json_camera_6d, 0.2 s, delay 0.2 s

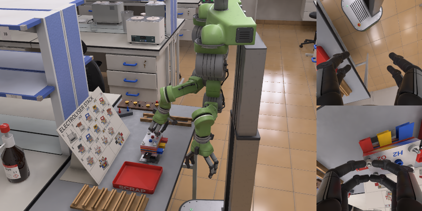R -6 140 1776, -21 77 61, -56 42 -72, 10, tips 18 -13 131, 18 13 131, -18 8 129, -18 -7 129. L 188 274 1468, 4 88 48, 79 27 -56, 93, tips 18 54 147, 18 -54 147, -18 -55 146, -18 55 147. Base. Camera 1076, -4 -88 -48
{"right": {"position": [-0.006, 0.140, 1.776], "rotation": [0.805, 0.487, -0.340, -0.556, 0.416, -0.720], "gripper": 0.010, "thumb": [0.018, -0.013, 0.131], "index": [0.018, 0.013, 0.131], "middle": [-0.018, 0.008, 0.129], "ring": [-0.018, -0.007, 0.129]}, "left": {"position": [0.188, 0.274, 1.468], "rotation": [0.618, -0.394, 0.680, 0.785, 0.269, -0.557], "gripper": 0.093, "thumb": [0.018, 0.054, 0.147], "index": [0.018, -0.054, 0.147], "middle": [-0.018, -0.055, 0.146], "ring": [-0.018, 0.055, 0.147]}, "base": [0.000, 0.000, 0.000]}

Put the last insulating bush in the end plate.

{"right": {"position": [-0.006, 0.144, 1.778], "rotation": [0.805, 0.486, -0.340, -0.555, 0.415, -0.721], "gripper": 0.000, "thumb": [0.018, -0.010, 0.129], "index": [0.018, 0.008, 0.129], "middle": [-0.018, 0.008, 0.129], "ring": [-0.018, -0.007, 0.129]}, "left": {"position": [0.188, 0.274, 1.468], "rotation": [0.618, -0.394, 0.680, 0.785, 0.269, -0.558], "gripper": 0.093, "thumb": [0.018, 0.054, 0.147], "index": [0.018, -0.055, 0.147], "middle": [-0.018, -0.055, 0.146], "ring": [-0.018, 0.055, 0.146]}, "base": [0.000, 0.000, -0.001]}
